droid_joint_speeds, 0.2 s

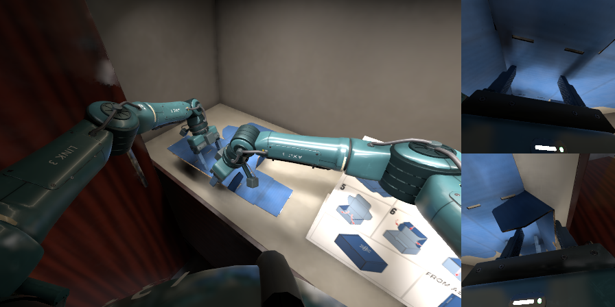R joints 80 5 -97 80 -104 56 15, 481 127 54, 19 38 -91, -89 45 0, 61. L joints 84 17 -121 32 -38 77 -113, 586 180 18, -20 -39 -90, 89 -45 0, 85. Torso joints 471. Base. Head 12 42. Camera 108 16 506, 73 15 -67, 20 -98 0

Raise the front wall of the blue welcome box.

[-0.01, 0.01, 0.01, -0.02, 0.03, -0.01, -0.07, 0.81, 0.00, 0.00, 0.00, 0.00, 0.00, 0.00, 0.00, 0.23, 0.000, 0.000, 0.000, 0.00, 0.00, 0.00]
